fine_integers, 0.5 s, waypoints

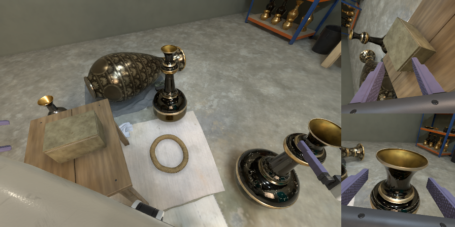R 545 -369 531, 95 25 -20, 26 -97 0, 128. L 194 535 632, 73 -35 -58, -67 -24 -70, 60. Head 20 50. Camera 142 27 993, 60 22 -76, 34 -94 0
54517,-36917,53140,-22934,-3011,-18715,12800,19379,53534,63211,-19014,17429,-12692,6001,3520,8707

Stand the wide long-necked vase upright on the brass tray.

48197,-38529,56812,-22883,-3034,-18725,12800,19375,53535,63239,-19014,17432,-12693,6001,3518,8712
